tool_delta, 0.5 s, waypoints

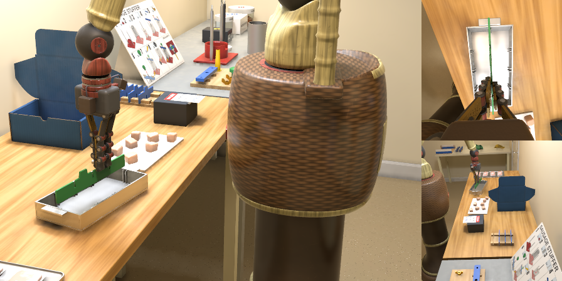R -247 573 1386, 0 100 1, -87 -1 49, 3. Camera 673, 0 35 94, 100 -1 0

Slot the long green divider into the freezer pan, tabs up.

R496502500500500500497
